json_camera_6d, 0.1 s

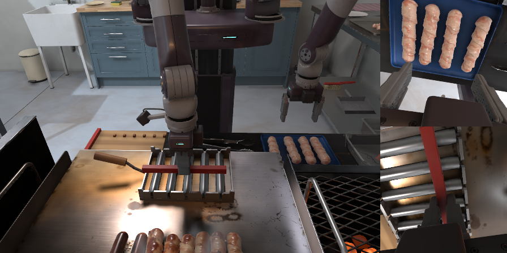R -13 99 656, 4 83 56, -6 56 -83, 13. L 367 -31 910, 3 83 56, -100 -1 6, 94. Base. Camera 625, -3 -83 -55
{"right": {"position": [-0.013, 0.099, 0.656], "rotation": [0.997, 0.003, -0.075, -0.064, 0.558, -0.828], "gripper": 0.013}, "left": {"position": [0.367, -0.031, 0.910], "rotation": [-0.057, 0.556, -0.829, -0.998, -0.006, 0.065], "gripper": 0.094}, "base": [0.000, 0.000, 0.000]}

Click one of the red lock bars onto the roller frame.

{"right": {"position": [-0.013, 0.105, 0.649], "rotation": [0.997, 0.003, -0.075, -0.064, 0.558, -0.828], "gripper": 0.000}, "left": {"position": [0.367, -0.031, 0.909], "rotation": [-0.058, 0.556, -0.829, -0.998, -0.006, 0.065], "gripper": 0.094}, "base": [0.000, 0.000, 0.000]}
